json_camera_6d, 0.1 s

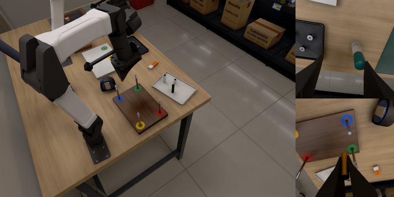R -103 -84 726, 16 53 84, -57 -64 51, 11. L -200 -451 1062, 10 59 80, -50 -66 55, 75. Camera 1474, -6 -60 -79
{"right": {"position": [-0.103, -0.084, 0.726], "rotation": [-0.804, 0.561, -0.199, -0.573, -0.640, 0.512], "gripper": 0.011}, "left": {"position": [-0.200, -0.451, 1.062], "rotation": [-0.858, 0.457, -0.235, -0.505, -0.664, 0.551], "gripper": 0.075}}

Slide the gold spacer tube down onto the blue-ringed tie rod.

{"right": {"position": [-0.129, -0.076, 0.730], "rotation": [-0.794, 0.572, -0.205, -0.586, -0.634, 0.504], "gripper": 0.001}, "left": {"position": [-0.200, -0.451, 1.062], "rotation": [-0.858, 0.457, -0.235, -0.505, -0.664, 0.551], "gripper": 0.075}}
